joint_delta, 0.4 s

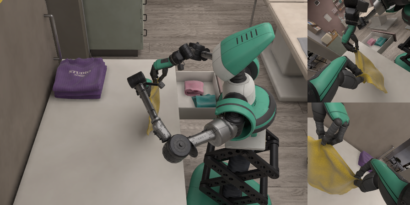R joints 86 33 -51 129 48 -106 62, 468 -42 1044, 18 3 -98, 97 17 19, 1, tips 15 36 125, 21 51 126, 9 53 127, -13 47 121, -28 49 110. L joints 103 53 -65 99 120 -84 -35, 475 125 1065, 0 -5 -100, -4 100 -5, 1, tips 16 -38 124, 21 -53 126, 4 -56 125, -13 -47 122, -28 -49 109. Torso joints 182. Base. Camera 134 1310 2139, 19 -72 -67, -97 -26 1

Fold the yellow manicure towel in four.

R500511485502499516507499t506542476i497477488m496485492r500500500l500500500 L491502496503495507494499t505460477i497526487m501510495r500499500l500500500 T502 B500500500
